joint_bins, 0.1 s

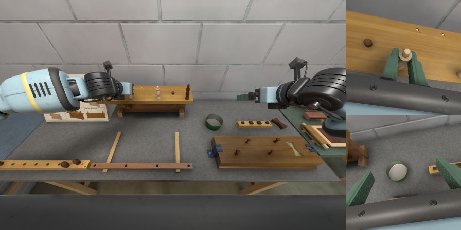R joints 68 68 -40 129 -127 77 48, 506 -323 1115, 74 6 -67, 8 -100 0, 110. L joints 111 48 -99 109 -139 61 74, 616 219 1070, 78 -4 -62, -5 -100 0, 17. Torso joints 479. Base. Head 0 47. Camera 141 0 1401, 68 0 -73, 0 -100 0

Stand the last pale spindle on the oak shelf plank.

128 128 128 128 128 128 128 255 125 127 128 126 127 127 128 17 128 128 128 128 128 128
